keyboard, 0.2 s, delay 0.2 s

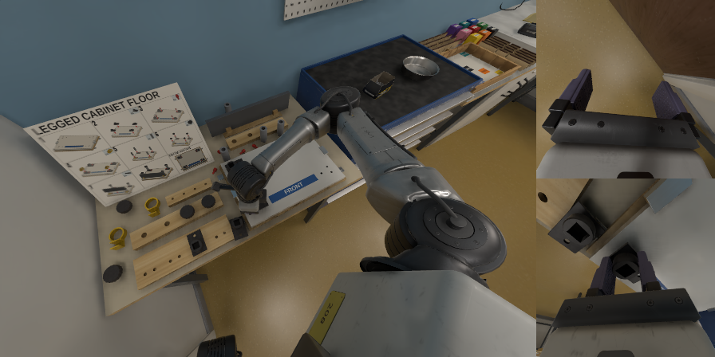R -53 562 202, -1 100 0, 2 0 100, 36. L -163 1075 -398, -3 84 -54, -92 19 34, 94. Base. Head -51 62. Camera 1468, 0 88 47, 100 0 0

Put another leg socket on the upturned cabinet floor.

R> x10
